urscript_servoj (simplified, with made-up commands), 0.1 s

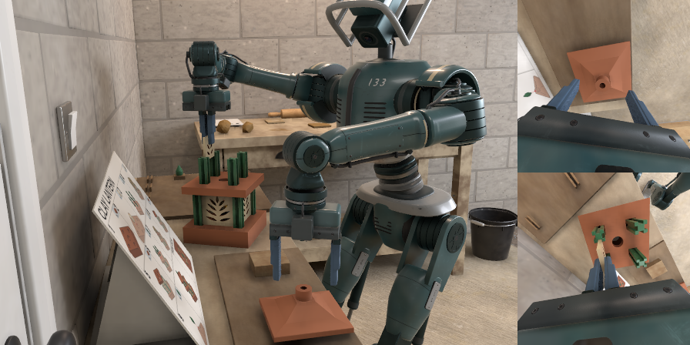R joints 107 35 -91 90 104 -98 15, 486 -159 250, 1 0 -100, -65 76 -1, 5. L joints 93 41 -101 59 -83 83 -120, 589 351 104, 1 0 -100, -68 73 -1, 84. Torso joints 395. Base. Camera 1089 965 479, -54 -81 -24, -83 56 -3
right: servoj([1.8752, 0.6186, -1.5963, 1.5752, 1.8152, -1.7174, 0.2620])
right: rq_move(243)
left: servoj([1.6307, 0.7186, -1.7633, 1.0215, -1.4507, 1.4549, -2.0965])
left: rq_move(59)
set_torso([0.395])
set_base([0.000, 0.000, 0.0000])

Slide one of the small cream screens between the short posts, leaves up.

right: servoj([1.8365, 0.6299, -1.6075, 1.6030, 1.7841, -1.6813, 0.2717])
right: rq_move(242)
